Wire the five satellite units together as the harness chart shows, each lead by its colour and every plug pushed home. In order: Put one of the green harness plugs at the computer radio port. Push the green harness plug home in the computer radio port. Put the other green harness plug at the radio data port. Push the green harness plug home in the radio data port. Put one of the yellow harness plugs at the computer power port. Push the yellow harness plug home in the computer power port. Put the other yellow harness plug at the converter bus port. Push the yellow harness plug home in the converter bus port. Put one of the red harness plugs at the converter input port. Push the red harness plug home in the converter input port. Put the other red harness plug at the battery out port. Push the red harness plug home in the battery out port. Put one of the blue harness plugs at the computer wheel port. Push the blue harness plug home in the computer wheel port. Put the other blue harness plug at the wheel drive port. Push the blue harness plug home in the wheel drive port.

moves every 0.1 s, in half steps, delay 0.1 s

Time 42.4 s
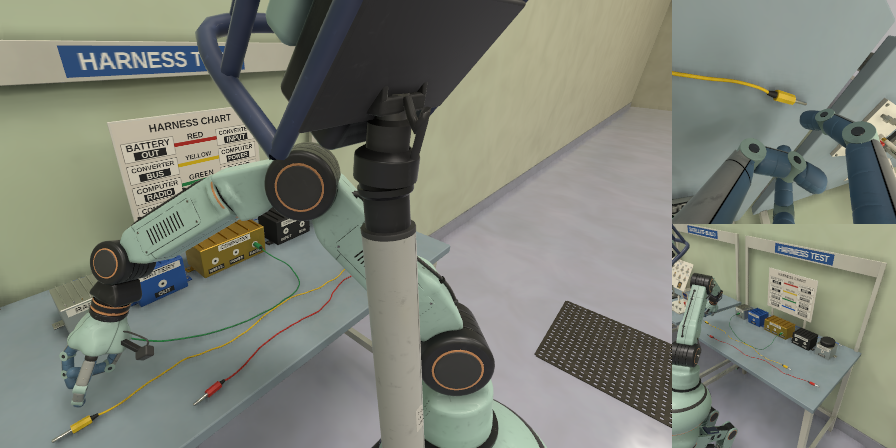C528 R391648357467589468437455437038t500528602i523513647m477513647e489552374

R502506496
hold
hold
R496520498
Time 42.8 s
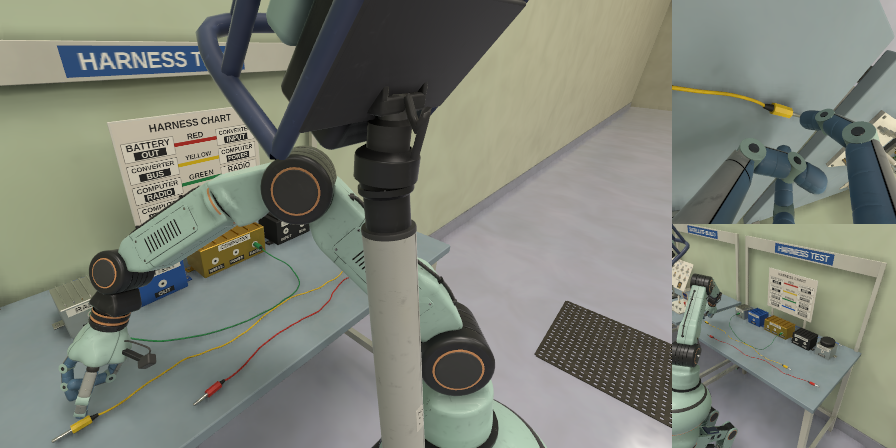C528 R392651355469589467438455435039t500528602i523513647m477513647e488553374

R493538495500502502500
R494542497
R498536498
R500532500
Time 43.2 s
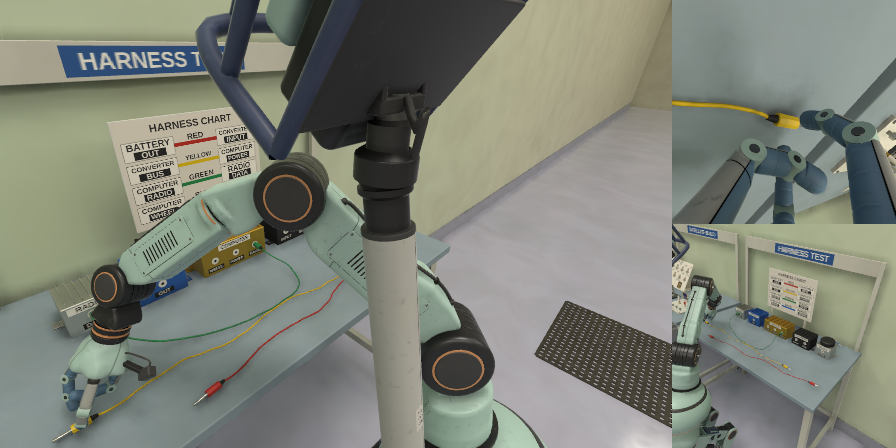C528 R391658354468589467438455436038t500528602i523513647m477513647e485555374

R500524500
R500512500
hold
hold
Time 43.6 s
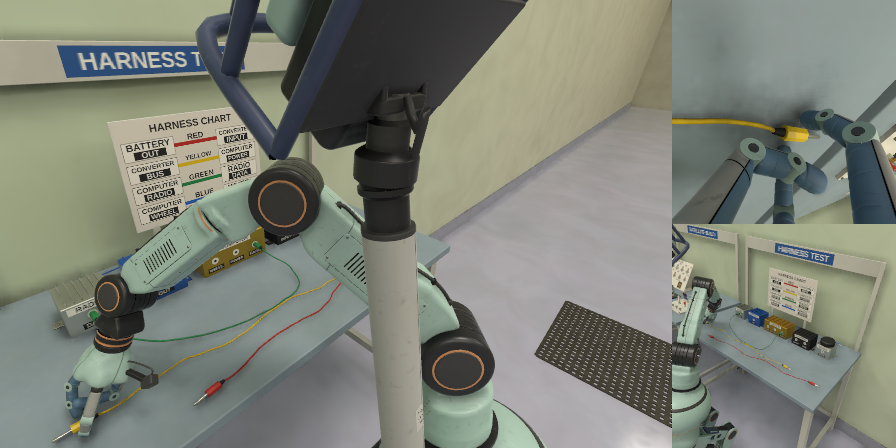C528 R391662354468589467438455436039t500528602i523513647m477513647e483557374

Ri492496500m508496500
Ri484491495m516491495
Ri480489490m520489490
Ri481489489m519489489
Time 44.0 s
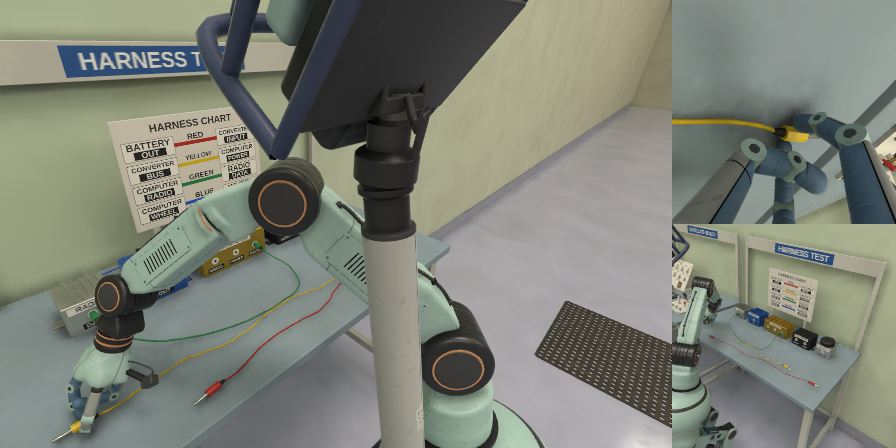C528 R391662354468589467438455436024t500528602i514508645m486508645e483557374

Ri481491487m519491487
Ri479494487m520494487
Ri479497487m521497487
Ri479499488m521499488
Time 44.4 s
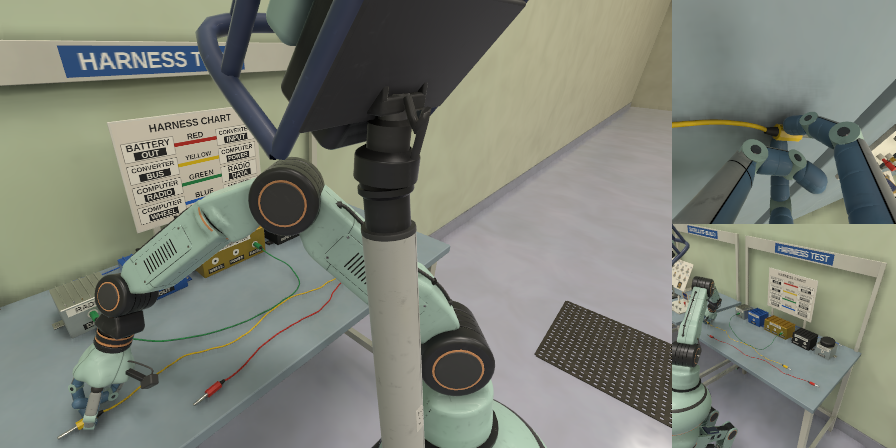C528 R391662354468589467438455436019t500528602i512501642m488501642e483557374

Rt500500499
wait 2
R505474510
R511448523500502500500
R525438546500510500500
R538442568500518500500
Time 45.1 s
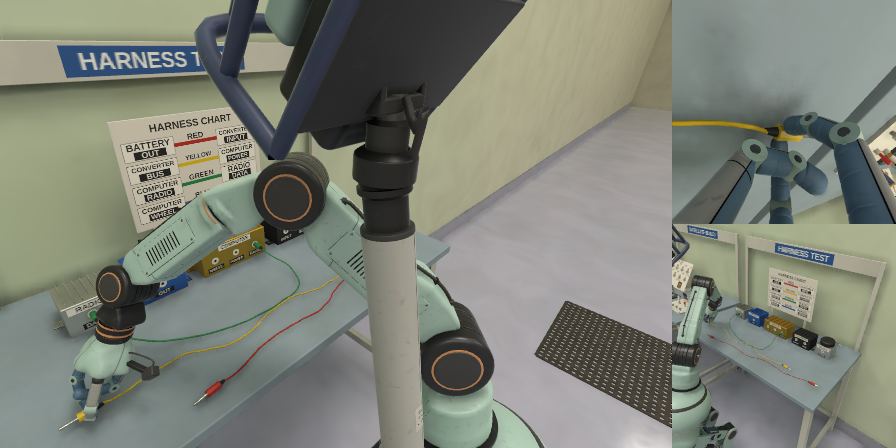C528 R392656356468589468438454436019t500528601i512501642m488501642e486554375

R543454582500526500500
R548464587500530498500
R548474587500534498500
R548480585500536500500
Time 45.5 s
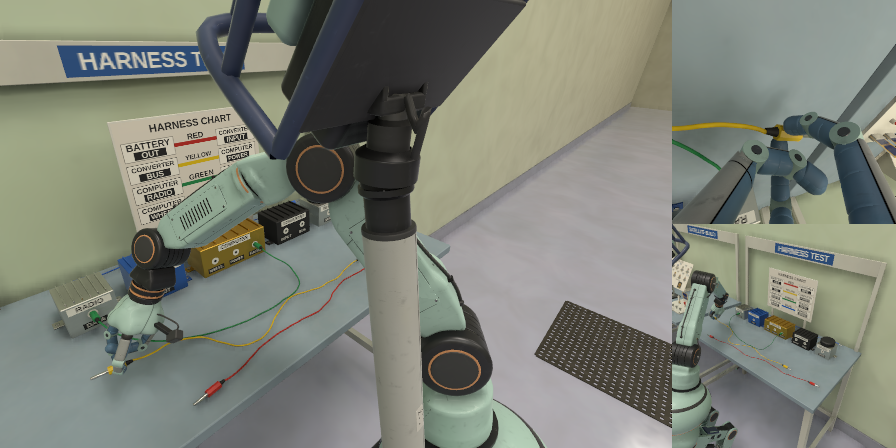C528 R401646373462589474427454449019t500528601i512501642m488501642e499545379

R545486580500536500500
R545488578500538500500
R542490574500538500500
R540490572502536500500
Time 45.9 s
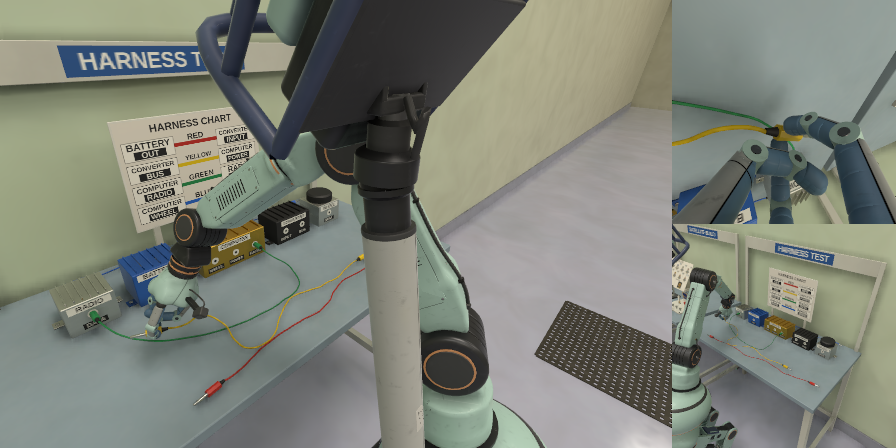C528 R411642392456588485416453471019t500528601i512501642m488501642e509539382

R540492572502536498500
R540494570500538498500
R538494568500538500500
R538496568500538500500
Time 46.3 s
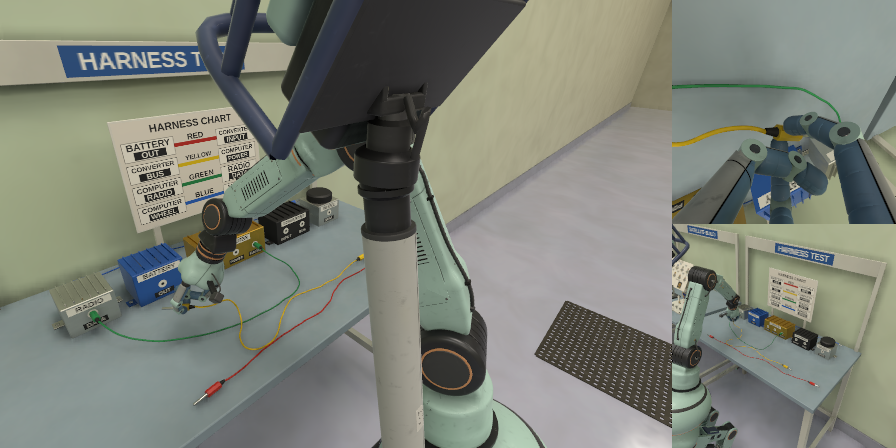C528 R420640408454589497412454496019t500528601i512501642m488501642e516536382

R538496570502538500500
R536496573502536500500
R536496575500536500500
R536496577500538500500
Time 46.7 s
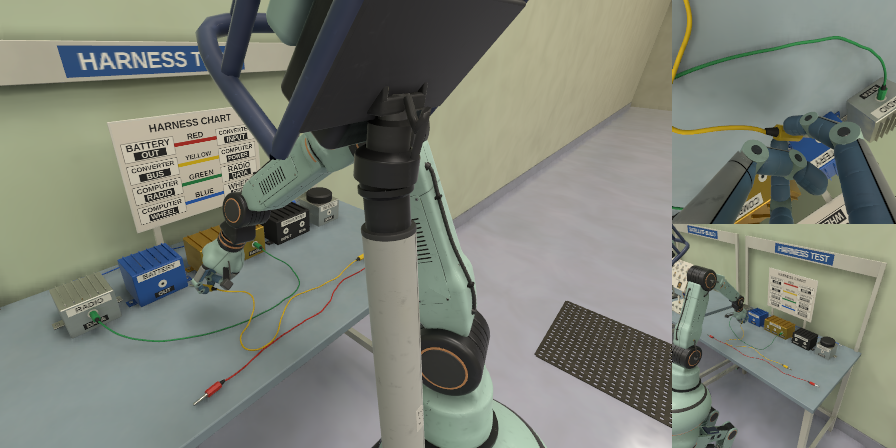C528 R428639424454588511414453521019t500528601i512501642m488501642e521535383

R537496580502538500500
R537498584502536500500
R538498592500536500500
R537498597500534500500
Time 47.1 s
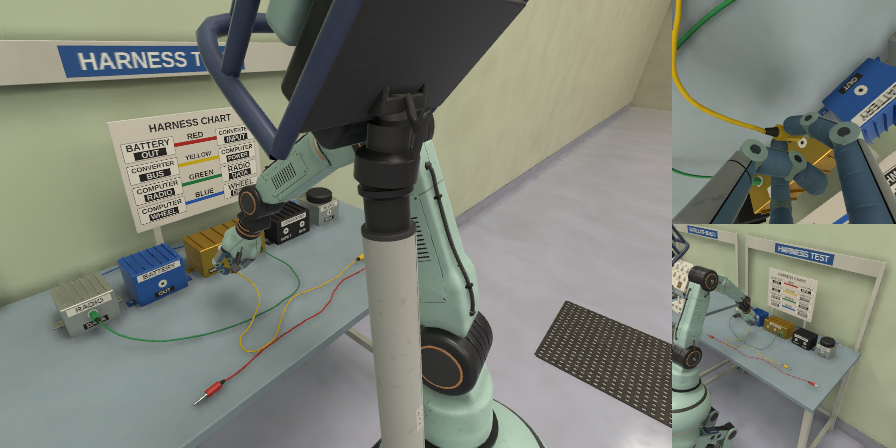C528 R436639442459588523423453544019t500528601i512501642m488501642e522535385

R534498595502530500500
R532498589502524498500
R524500574502514498500
R516500557502506500500
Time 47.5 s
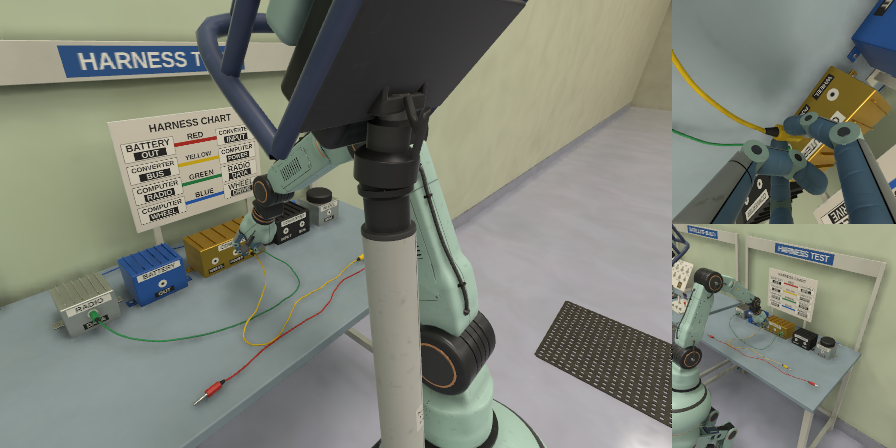C528 R445638462465588531435453560019t500528601i512501642m488501642e520537391

R509500531
R503500510500502500500
hold
hold
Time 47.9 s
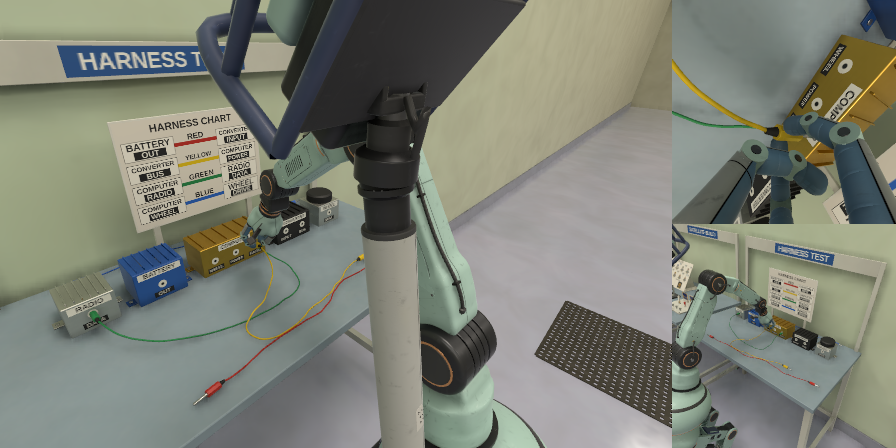C528 R447638470466588532437453562019t500528601i512501642m488501642e519539394

R494524497
R485548492
R475562495
R470560501500498500500
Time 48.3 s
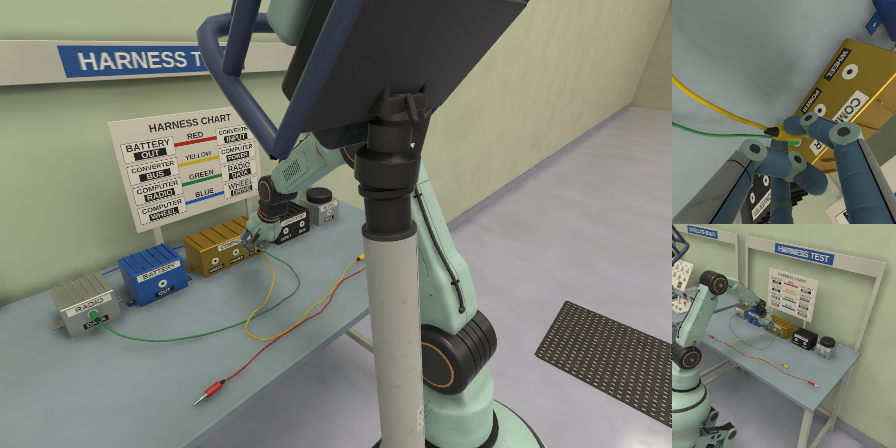C528 R445643469466588533437453562019t500528601i512501642m488501642e517540396

R469542511
R472522517
R478508517
R483502514
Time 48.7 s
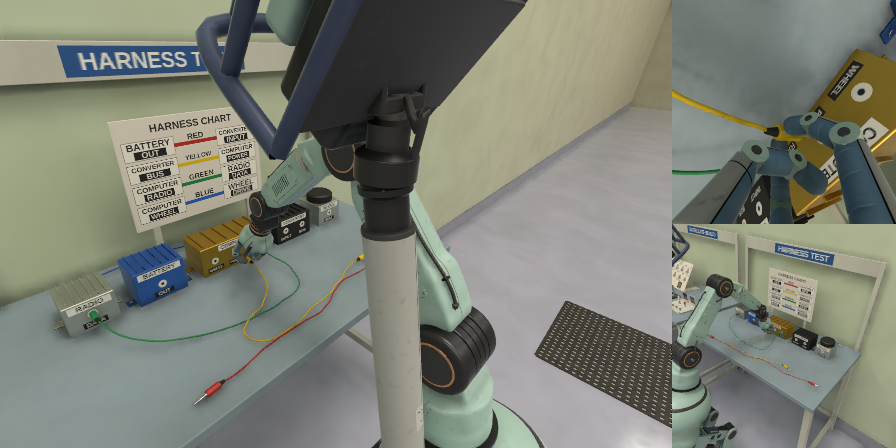C528 R439653471466589532436454562019t500528601i512501642m488501642e510546401

R487498511
R489500511
R487500513
R486500516
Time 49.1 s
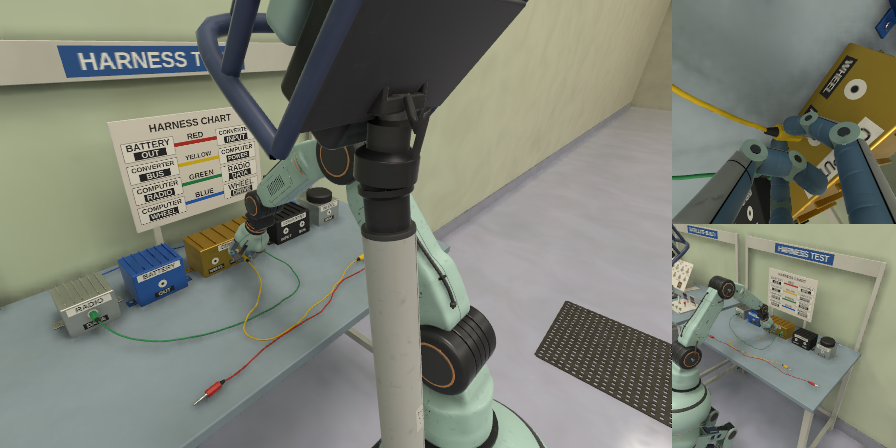C528 R436653474466588532436453562019t500528601i512501642m488501642e508549403

R484500516
R484500516
R485500514
hold
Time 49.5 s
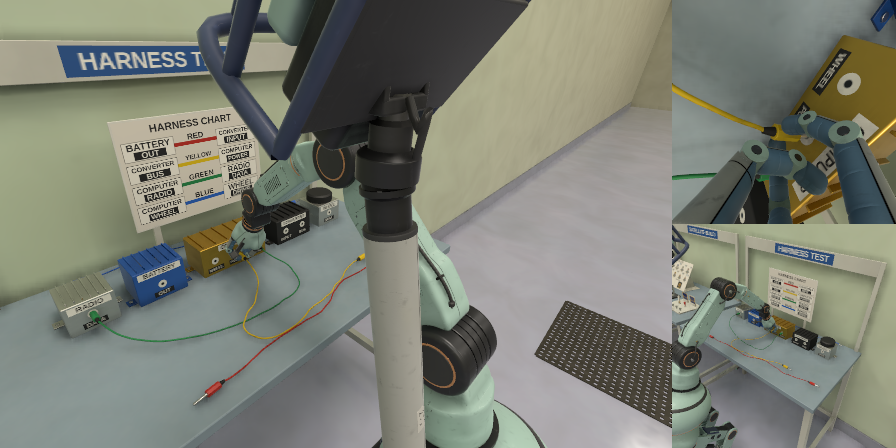C528 R433653477466588532436453562019t500528601i512499641m488499641e506551405

hold
hold
Ri509505498m491505498
Rt500500501
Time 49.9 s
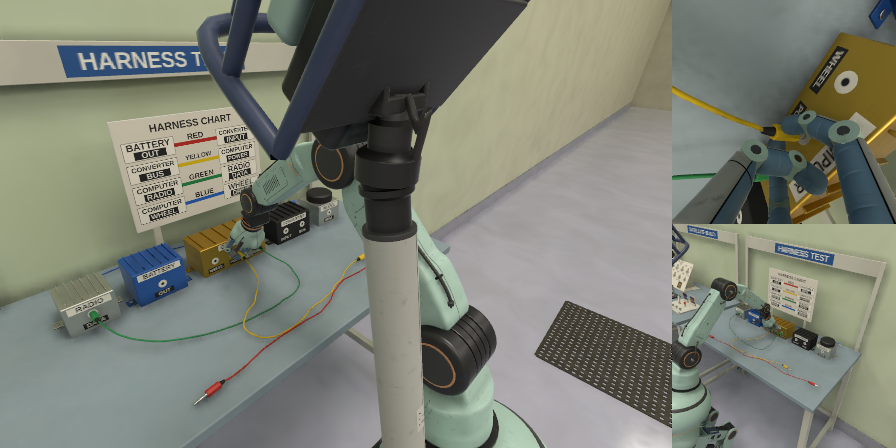C528 R432653478466589532436453562019t500528601i512499640m488499640e506551405

Ri509505498m491505498
Ri511508501m488508501
Ri508509505m492509505
Ri502507505m499507505
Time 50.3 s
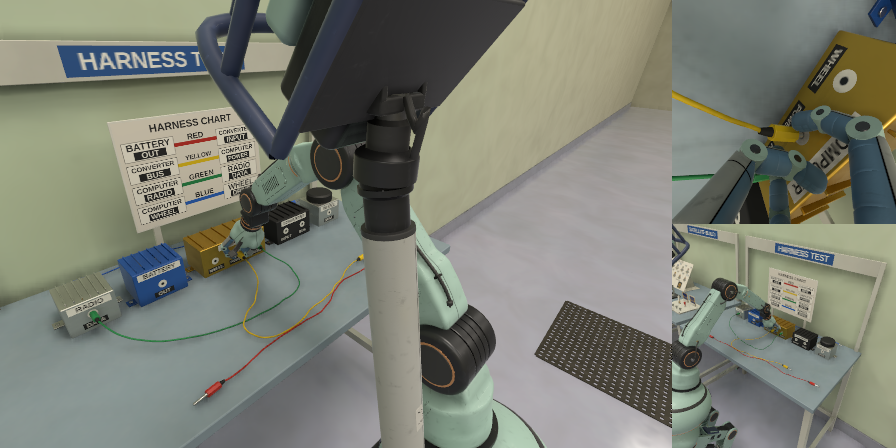C528 R432653478466588532437453562035t500528602i523506639m476506639e506552405

Rt500500499i497504504m504504504
Ri497502504m503502504
Rt500500499
hold
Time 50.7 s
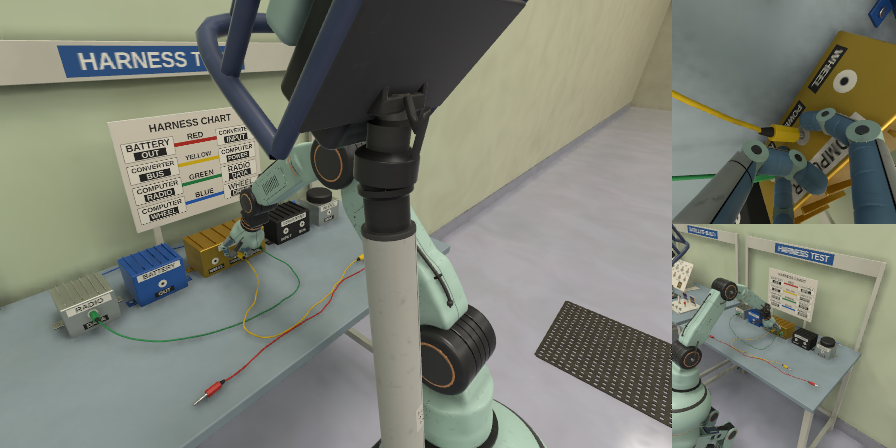C528 R432653478466588532437453562038t500528601i524512645m477512645e506552405

Ri499501501m500501501
Rt500500501
R502500498
R511502489
R522502480500502498500
R525500475
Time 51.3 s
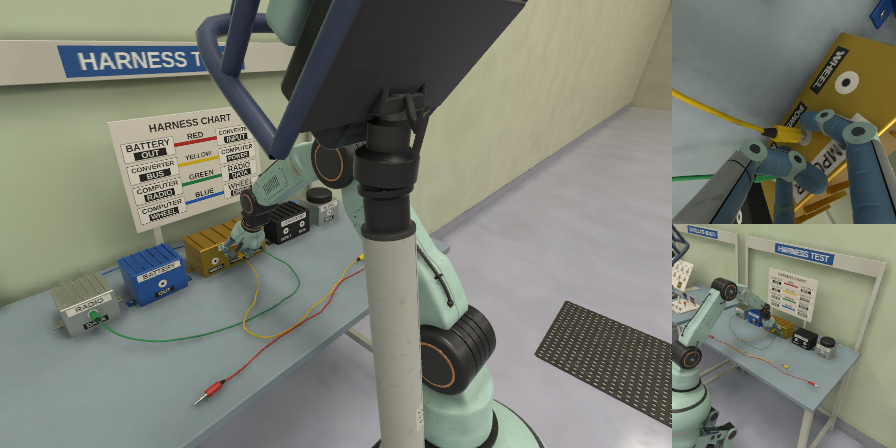C528 R433653477466588532437453562039t500528602i523513647m477513646e506551405

R524500477498500498500
R513502489
R504500498
hold
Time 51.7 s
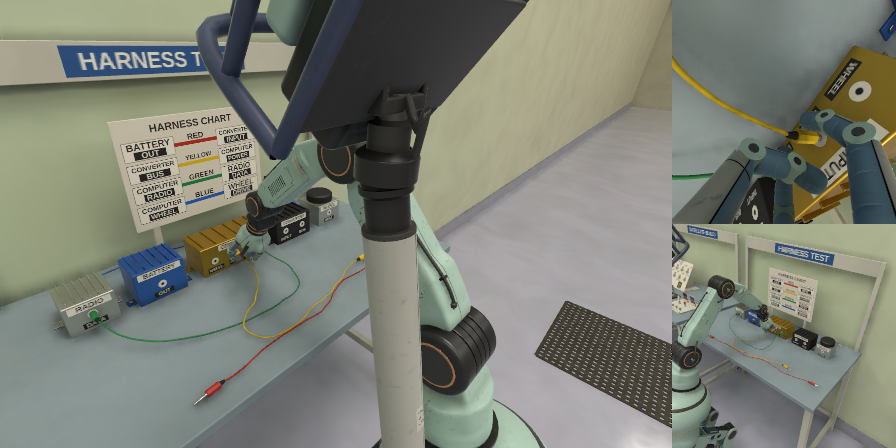C528 R438653473467589532437454562039t500528602i523513647m477513646e509548402

R500500500
Ri491495500m509495500
Ri491494501m509495501
Ri490494501m509495501
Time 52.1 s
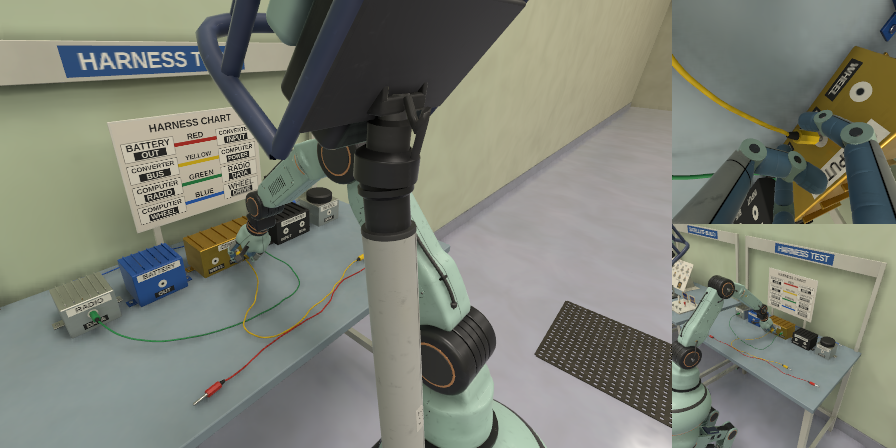C528 R438654473467589532436455562033t500528602i519511647m480512647e509548402

Ri488493498m511494499
Rm511494498
hold
Ri492495497m508496497
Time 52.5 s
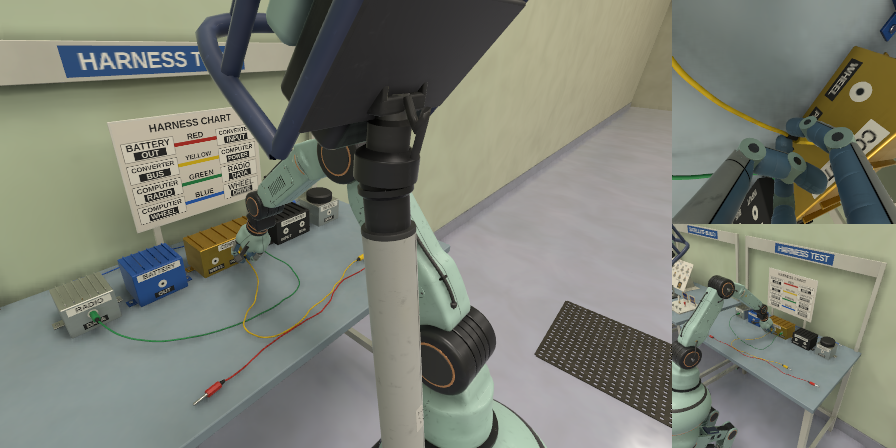C528 R437654473467589532436455562018t500528602i510505647m490506647e509548402

Ri488494495m511494495
Ri484493493m514493493
Ri482493490m518492490
Rt500500499i479494488m520492488
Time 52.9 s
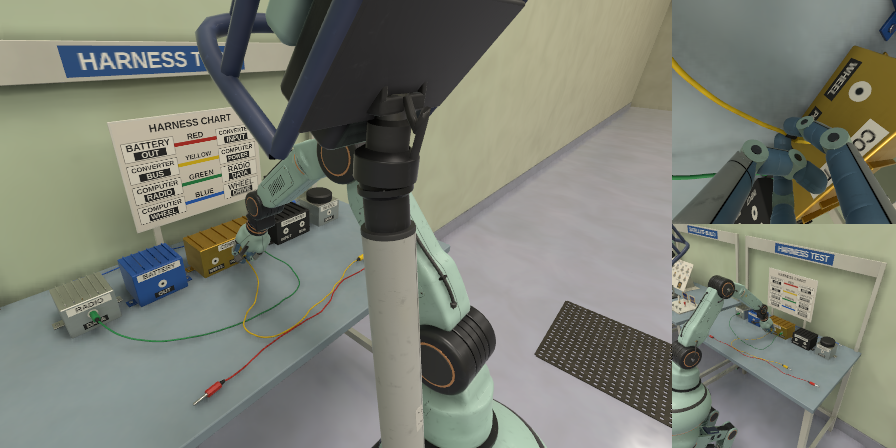C528 R437653473467589532436454562015t500528602i508502647m491503647e509548402

Ri478495487m521493487
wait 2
R496502504
R487502513
R482500518
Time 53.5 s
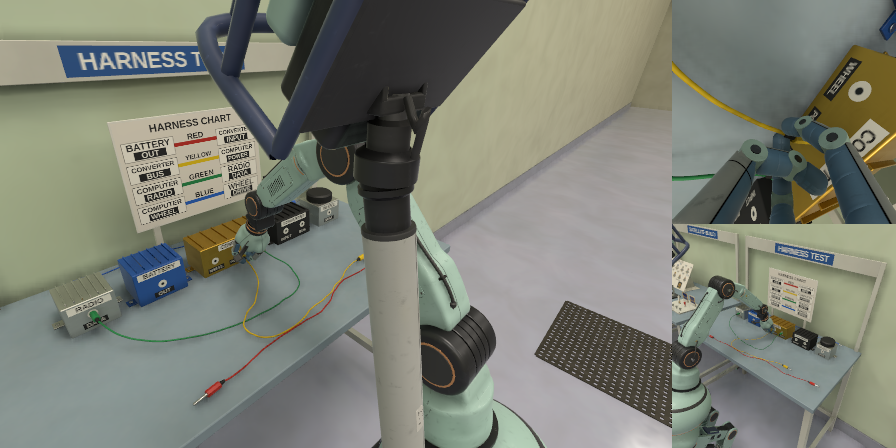C528 R437654473467589531436455562014t500528601i508500646m491500646e509548402

R480500520t500500501i496506499m504506499
R478502522i494515500m507514500
R476502523i496517501m506516502
R480496518t500500499i497518502m505517503
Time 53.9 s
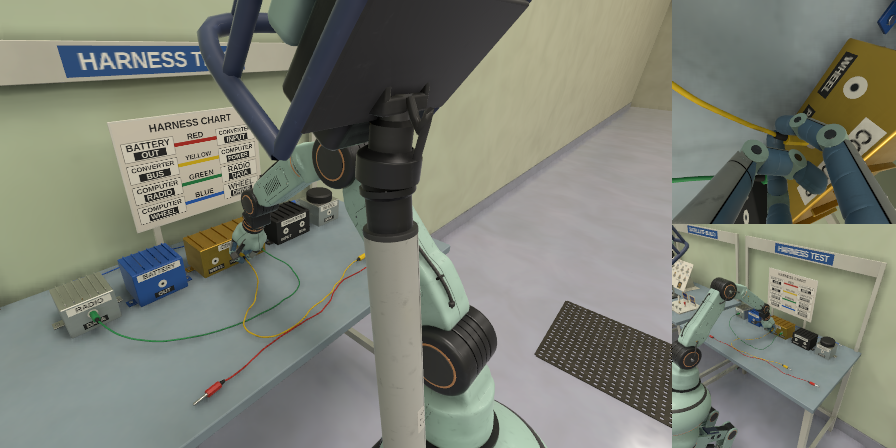C528 R434654476468590531436455563015t500528602i508496644m492497644e506551405

Ri496518502m506517503
R496496504i495517503
R502496498
R507496493
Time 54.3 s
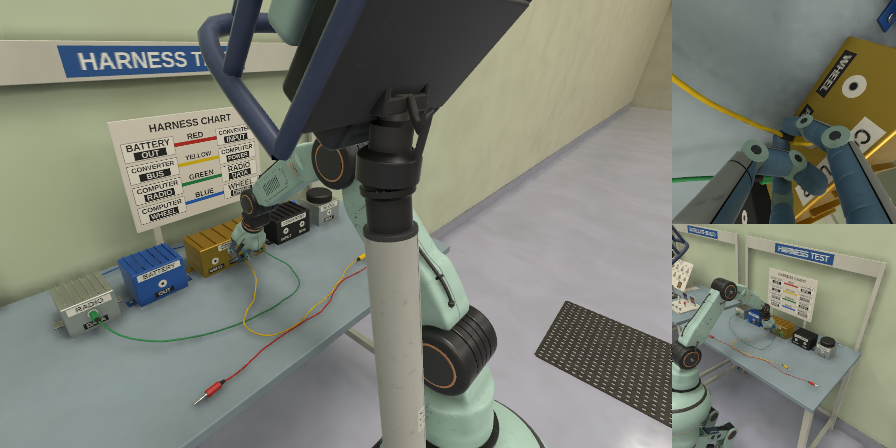C528 R434654476468590531436456563014t500528601i509503647m493502647e506551405

R509496491
R506494495t500500501i495495496m503495495
Ri491488492m501489495
Rm501485494
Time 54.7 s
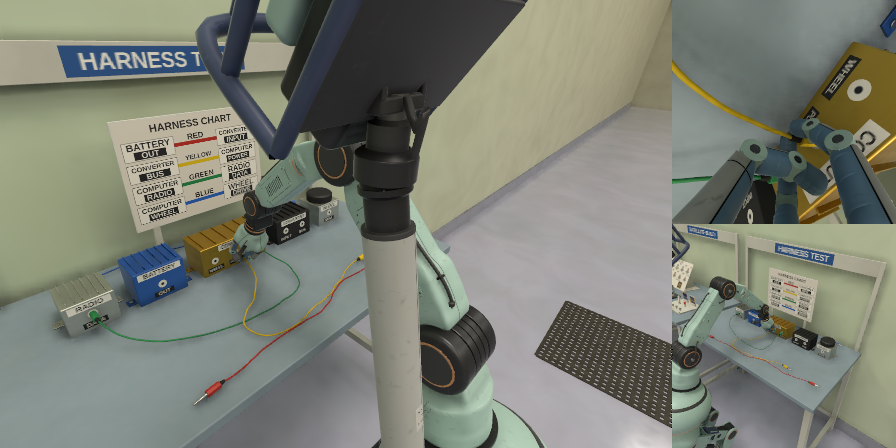C528 R436654475468589531436455563018t500528601i510508648m492507648e508549404

R502498498m505487492
Ri492494494m508492493
Rt500500499i510505499m492509500
Ri510505499m492513502
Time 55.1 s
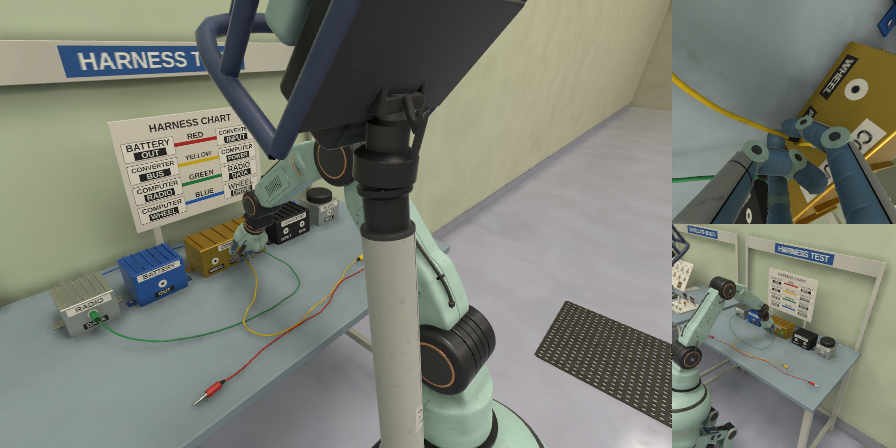C528 R435654475467589532436455562014t500528602i508501645m494494641e508549403

Rm490513504
Rt500500501i511508501m487512505
Ri509508502m490508503
Ri506506502
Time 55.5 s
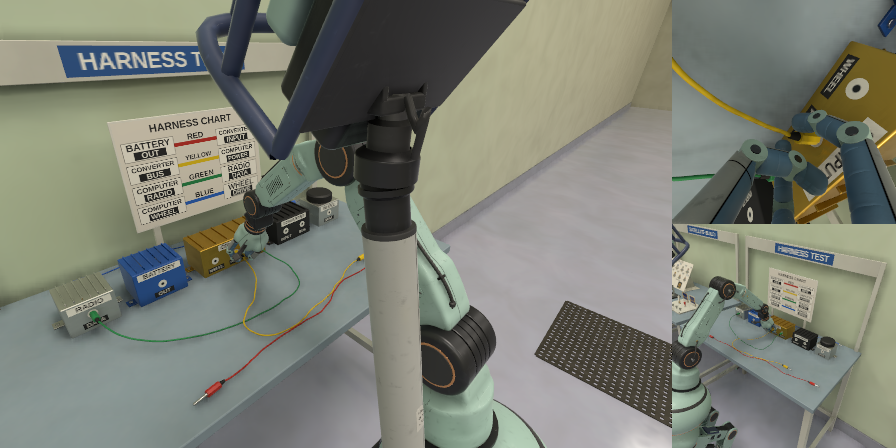C528 R436654474467589532436455562031t500528602i520509645m482510646e508549403

Ri502503501
Ri500501501
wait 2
R513474493
R530450483500502500500
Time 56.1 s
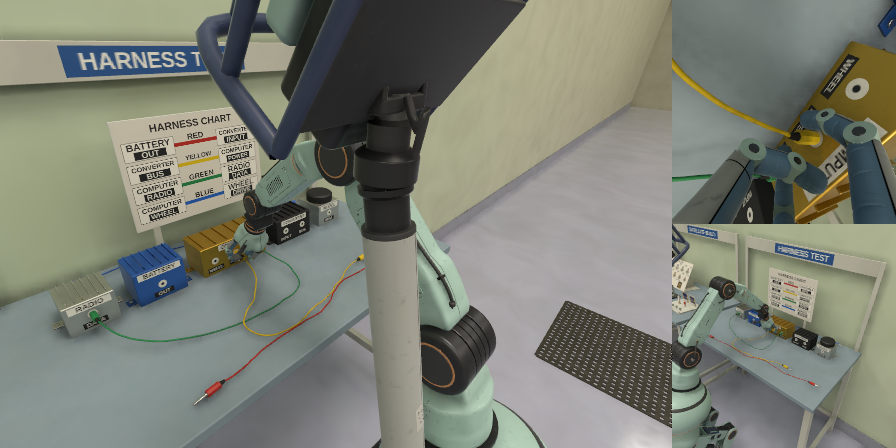C528 R436654474467589532436455562038t500528602i524513647m477513646e508549403

R556446476500514500500
R576458476500528500500
R578472481500536498500
R575484490498538498500
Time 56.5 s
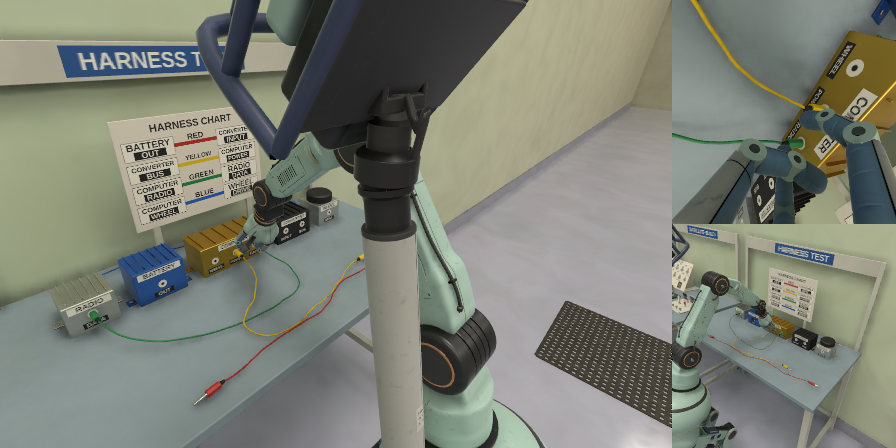C528 R447643470471589535444454569038t500528602i524513647m477513646e517540395

R570492496498538500500
R565496503500538498500
R561498505500538498500
R557500508500538498500
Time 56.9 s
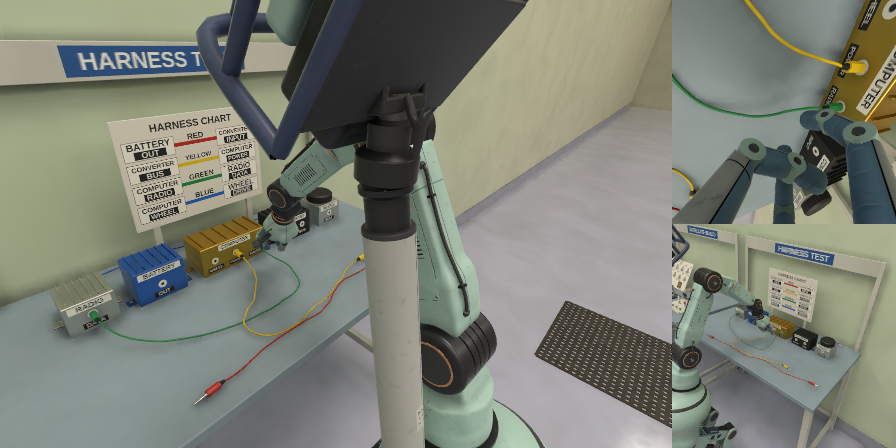C528 R463641469482589542465455582038t500528602i524513647m477513646e523536389

R554500512500538500500
R554500514498538500500
R552500514498538498500
R552502516500538498500
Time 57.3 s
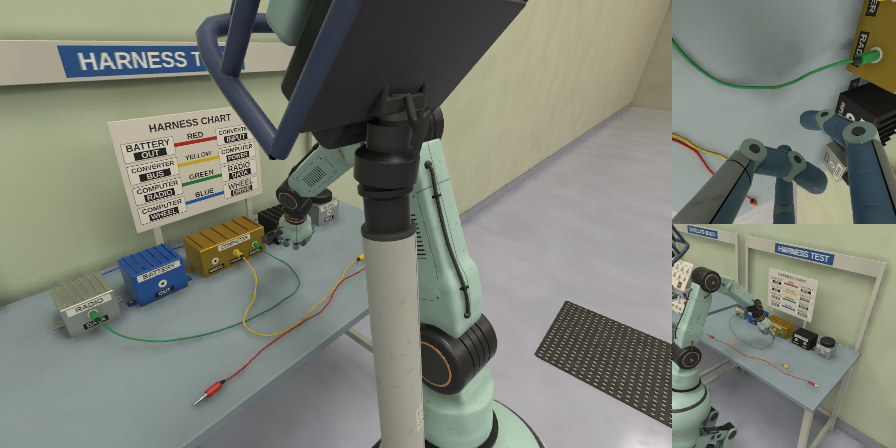C528 R476641471494589544490455589038t500528602i524513647m477513646e526535388

R550502519500538500500
R550502519500538500500
R551504521500536498500
R553506520500536498500
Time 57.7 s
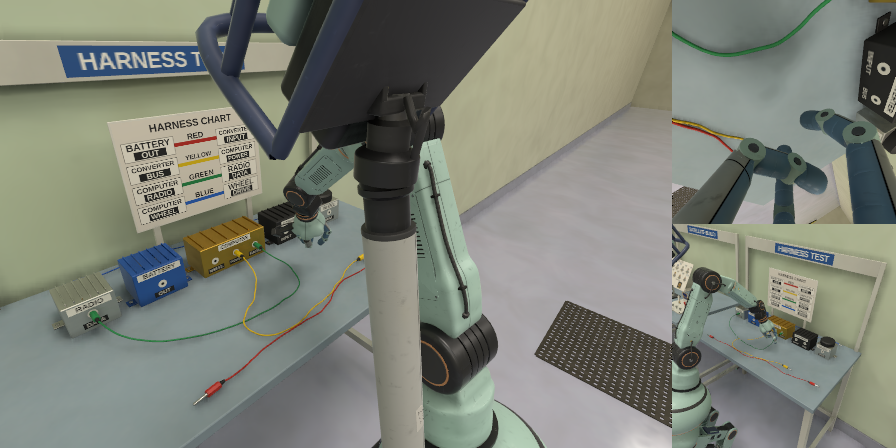C528 R487641475507590544516456588038t500528602i524513647m477513646e526535390

R555508522500538498500
R557508524500538500500
R559510526500536500500
R563514527500536498500
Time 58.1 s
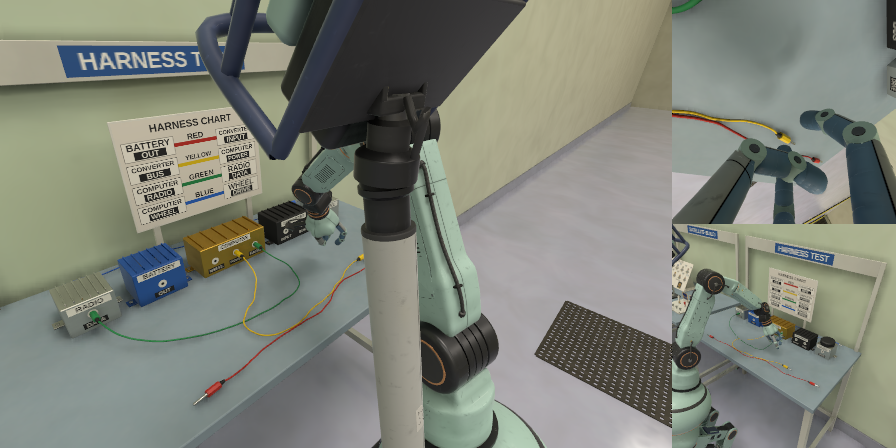C528 R500642480519590540540456580038t500528602i524513647m477513646e526536393

R568520531500536498500
R571526528500532500500
R563530523502524500500
R548530515502514498500
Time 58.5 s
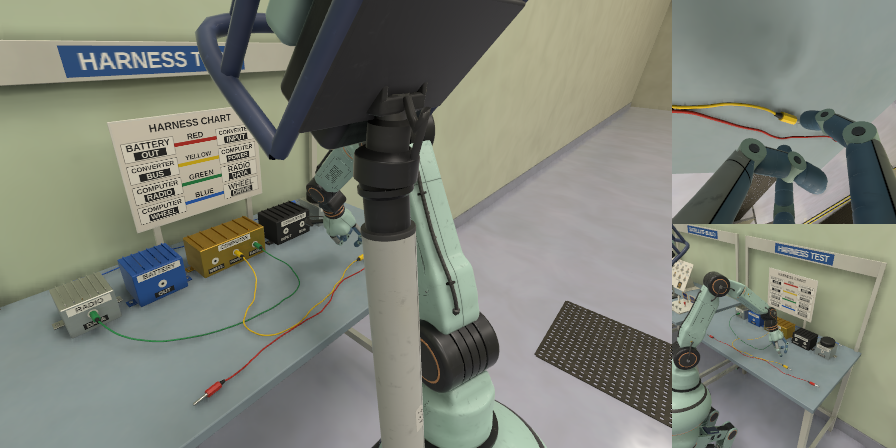C528 R515647486529590533560456567038t500528602i524513647m477513646e526539400

R525518507
R508506501500500500500
hold
hold
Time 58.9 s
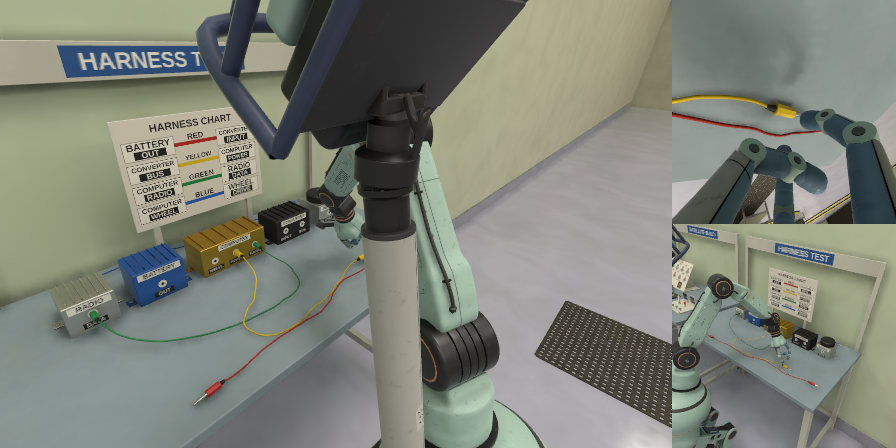C528 R522651488532590531563455563038t500528602i524513647m477513646e526541403

R502518504
R507536509
R507540509
R502536504
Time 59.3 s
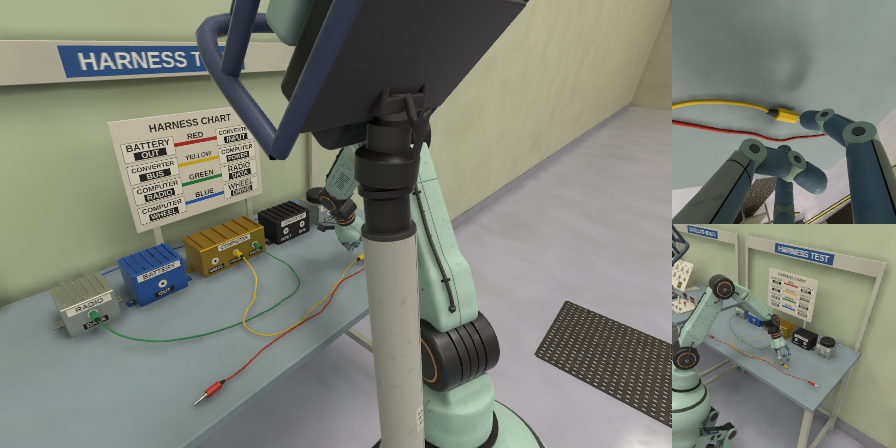C528 R523655489532590531563456563038t500528602i524513647m477513646e526542406

R500530500
R500524500
R500512500
hold
